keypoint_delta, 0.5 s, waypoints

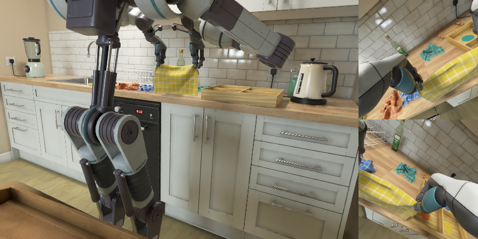R 94 30 1323, 1 100 -1, 48 1 88, 0, tips 20 49 155, 26 66 155, 5 61 154. L -119 29 1438, -1 100 1, -47 0 -88, 0, tips 22 -50 154, 31 -67 156, 7 -62 155. Base. Camera 1128, 1 25 97, 100 -3 0

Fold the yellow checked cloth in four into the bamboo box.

R515532526500499500499499500t505534485i503477490m502490495 L513530527500501500500501500t503468486i498522490m500510495 B500500500
